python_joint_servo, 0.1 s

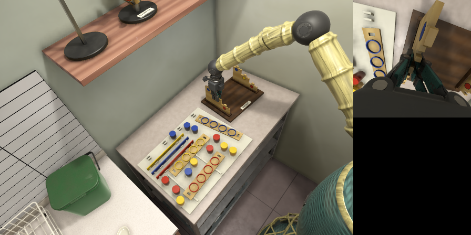R joints 132 18 9 87 -25 -48 18, 842 -323 107, 0 1 -100, -14 -99 -1, 8. Torso joints 662. Base. Camera 274 438 1123, 51 -38 -77, -74 -65 -16
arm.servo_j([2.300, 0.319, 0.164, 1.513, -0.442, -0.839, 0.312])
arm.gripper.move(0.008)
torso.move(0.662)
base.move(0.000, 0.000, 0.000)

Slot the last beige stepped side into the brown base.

arm.servo_j([2.288, 0.318, 0.163, 1.511, -0.442, -0.831, 0.313])
arm.gripper.move(0.006)
